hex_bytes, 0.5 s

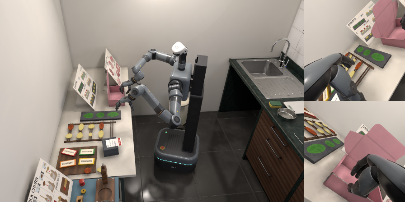R -217 1363 1884, -21 98 -3, -97 -21 -11, 23, tips 17 27 123, 25 65 124, 6 67 124, -14 68 121. L -175 1245 1512, 0 100 0, 98 0 -21, 96, tips 17 13 122, 29 -106 123, 6 -107 125, -18 -107 121. Base. Camera 1475, 2 61 79, 100 -3 0

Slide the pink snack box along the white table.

7FB7CC8C98008057E1BF47EB76382E80687C82580083081E800800800800800800800800800000800800800800800800800800800800800800800800800
